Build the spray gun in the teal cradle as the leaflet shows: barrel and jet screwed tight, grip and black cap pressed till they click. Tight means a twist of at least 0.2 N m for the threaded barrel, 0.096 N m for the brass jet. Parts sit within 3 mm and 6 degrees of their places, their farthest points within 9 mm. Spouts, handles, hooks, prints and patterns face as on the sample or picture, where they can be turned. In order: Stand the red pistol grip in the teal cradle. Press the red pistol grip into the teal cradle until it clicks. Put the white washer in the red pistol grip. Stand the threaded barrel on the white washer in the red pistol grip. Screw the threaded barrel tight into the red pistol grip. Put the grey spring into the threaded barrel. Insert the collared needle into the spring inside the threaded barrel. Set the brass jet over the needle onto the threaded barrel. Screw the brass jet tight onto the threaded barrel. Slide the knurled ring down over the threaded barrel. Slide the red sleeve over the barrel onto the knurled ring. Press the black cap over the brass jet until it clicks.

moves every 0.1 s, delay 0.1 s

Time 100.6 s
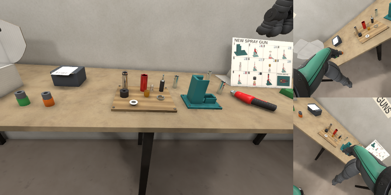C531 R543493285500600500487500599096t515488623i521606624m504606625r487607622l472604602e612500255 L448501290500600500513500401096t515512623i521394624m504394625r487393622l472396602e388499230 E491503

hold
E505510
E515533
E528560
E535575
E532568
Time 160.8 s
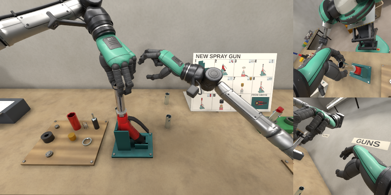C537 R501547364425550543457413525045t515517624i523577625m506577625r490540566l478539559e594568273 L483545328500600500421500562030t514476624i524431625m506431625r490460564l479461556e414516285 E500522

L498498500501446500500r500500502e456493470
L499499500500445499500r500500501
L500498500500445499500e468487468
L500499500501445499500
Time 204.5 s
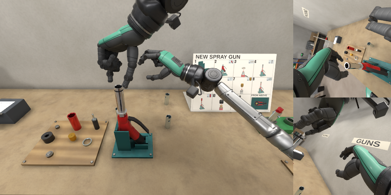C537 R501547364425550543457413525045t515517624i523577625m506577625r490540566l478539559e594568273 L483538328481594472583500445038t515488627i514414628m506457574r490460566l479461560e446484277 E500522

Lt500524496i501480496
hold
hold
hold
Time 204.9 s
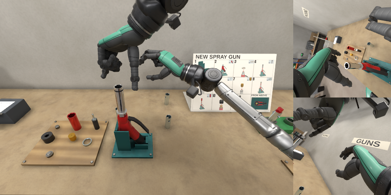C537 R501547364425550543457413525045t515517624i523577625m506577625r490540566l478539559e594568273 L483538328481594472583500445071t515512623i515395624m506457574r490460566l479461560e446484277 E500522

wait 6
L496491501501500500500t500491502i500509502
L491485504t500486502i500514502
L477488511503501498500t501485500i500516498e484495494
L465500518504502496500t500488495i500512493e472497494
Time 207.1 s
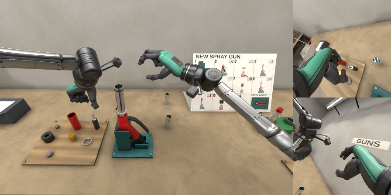C537 R502547364425550543456414525045t515517624i523577625m506577625r490540566l478539559e594568273 L447580348500600499576499435015t517475606i517433608m506457574r490460566l479461560e405507277 E500522

L499513500t500499500i501504499m501500497r500499498l500500498e498510503
L500504500500500500500t500501500i500501500m500499500r500499500l501500500
L500499500t500497499i500502499m500499499r500500499l500500499
Lt500498500i499500500m500500502r500500501l500500501
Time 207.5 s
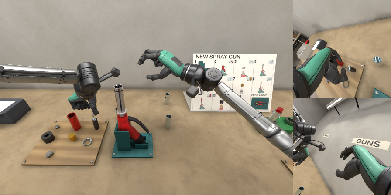C537 R502547364425550543457413525045t515517624i523577625m506577625r490540566l478539559e594568273 L447585349500600500576500435013t517474606i518435607m506456573r490459565l479461559e405510278 E500522

Lt500499500i500501500m500500501
Lt500498500i500503500m500500498r500500498l500500498
Lt500499500i500501500m500500501r500500501l501500500
Lt500497499i500502499m500500499r500500499l500500499
Lt501500501i500498501m500500502r500500502l500500502
Ll500500501
L500501499
L500506499
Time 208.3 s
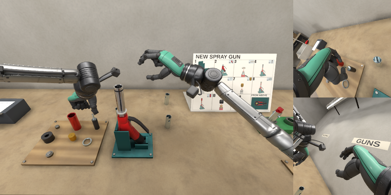C537 R501547364425550543457413525045t515517624i523577625m506577625r490540566l478539559e594568273 L447585349500600500576500435010t518471607i518435608m506457574r490460566l479461560e405510278 E500522

L499512499
L499515499
L500515499
L500513499
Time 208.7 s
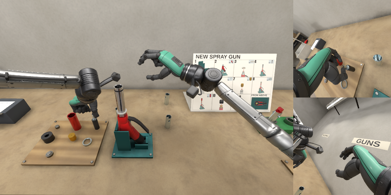C537 R501547364425550543457413525045t515517624i523577625m506577625r490540566l478539559e594568273 L446590348500600500576500435010t518471607i518435608m506457574r490460566l479461560e405512279 E500522

L500510499
L500505500
Le498505500
hold
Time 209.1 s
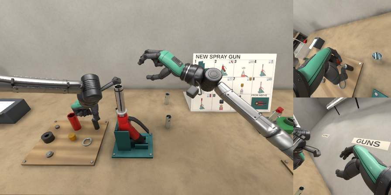C537 R502547364425550543457413525045t515517624i523577625m506577625r490540566l478539559e594568273 L446593349500600500576500435010t518471607i518435608m506457574r490460566l479461560e405514280 E500522

Lt499497500i500503500
Lt499495500i500505500
Li501506500
Li500506500
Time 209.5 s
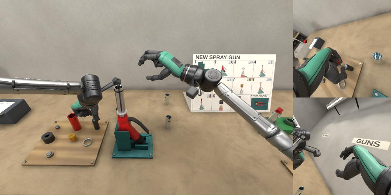C537 R502547365425550543457413525045t515517624i523577625m506577625r490540566l478539559e594568273 L446594349500600500576500435003t517467607i518440608m506457574r490460566l479461560e404515280 E500522

Li501506500
Lt500499500i500506500
Lt501498499i501506499
Lt501497499i501505499
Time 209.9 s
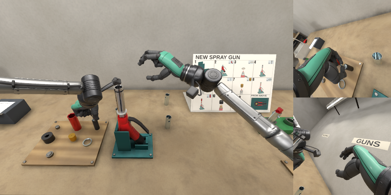C537 R501547365425550543457413525045t515517624i523577625m506577625r490540566l478539559e594568273 L446594349500600500576500435000t517465607i519445609m506457574r490460566l479461560e404515280 E500522

Lt500500499i500502499
Lt500498498i500503498m500500499r500500498l500500499
Lt500497498m500500497r500500497l501500497
Lt501495498i501504498
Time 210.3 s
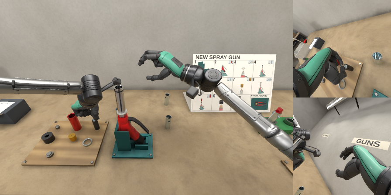C537 R501547365425550543457413525045t515517624i523577625m506577625r490540566l478539559e594568273 L446594349500600500576500435000t517465606i519447608m506457572r490460564l479461558e404515280 E500522

Lm500500497r500500497
Li501504498m500500497r500500497l501500497
Lm500500497
Lm500500497r500500497
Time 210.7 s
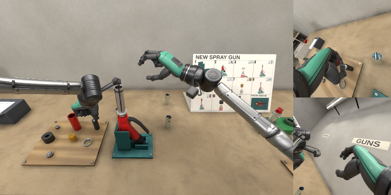C537 R501547365425550543457413525045t515517624i523577625m506577625r490540566l478539559e594568273 L446594349500600500576500435000t518465606i519447608m506456569r490460561l479461555e404515280 E500522

L500494500m500500497l500499498
L500487499
L500481499m500499497r500499498
L500476500
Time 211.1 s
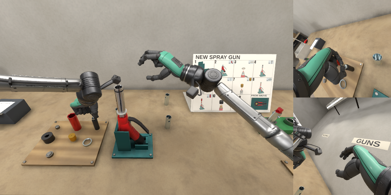C537 R502547365425550543457413525045t515517624i523577625m506577625r490540566l478539559e594568273 L446589348500600500576500435000t518465606i519447608m506456566r490460559l479460553e404514279 E500522

L500465500l500499499e498486493
L501455499e500481492
L506450496r499499499e501481492
L512450493e504482494
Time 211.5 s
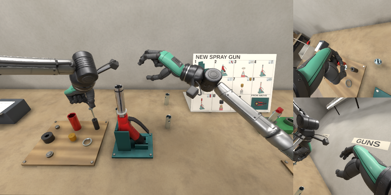C537 R501547364425550543457413525045t515517624i523577625m506577625r490540566l478539559e594568273 L447572348500600500576500435000t518465606i519447608m506455564r490459558l479459552e403507275 E500522

L518451490e508481496
L521452488e510480496
L523453487e512482498
L523453487e513481497
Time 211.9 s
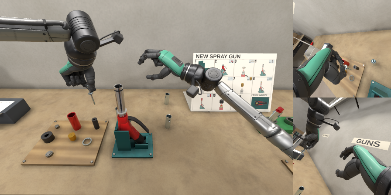C537 R501546364425550543457413525045t515517624i523577625m506577625r490540566l478539559e594568273 L455552343500600500576500435000t518464606i519447608m506455564r490458557l479459552e407499274 E500522

L522453488e515480497
L522453487e516481497
L523453487500500499500e518481497
L524455487e519482497
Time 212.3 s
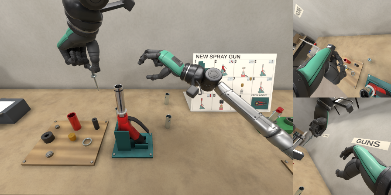C537 R501547364425550543457413525045t515517624i523577625m506577625r490540566l478539559e594568273 L464533338500600500576500435000t518464606i519447608m506455564r490458557l479459552e413491272 E500522

L527459485e522482497
L531467482e524484499
L533485481e522489501
L530501483e518494503
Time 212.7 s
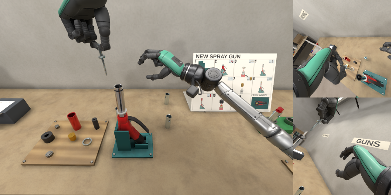C537 R501546364425550543457413525045t515517624i523577625m506577625r490540566l478539559e594568273 L477520331500600501576500435000t518464606i519447608m506455564r490458557l479459552e422484272 E500522

L519514489
L509517495
L502512499
hold
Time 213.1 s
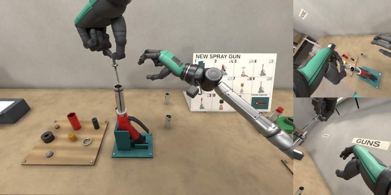C537 R501547364425550543457413525045t515517624i523577625m506577625r490540566l478539559e594568273 L482526328500600500576500435000t518464606i519447608m506455564r490458557l479459552e425485273 E500522

hold
hold
hold
L500501500503500503500
L501504500505500506500
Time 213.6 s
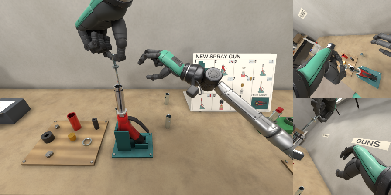C537 R502546364425550543457413525045t515517624i523577625m506577625r490540566l478539559e594568273 L482526328499600502576502435000t518464606i519447608m506455564r490458557l479459552e425485273 E500522

L501508500504500505500
L501513499
L500518500
L499520500
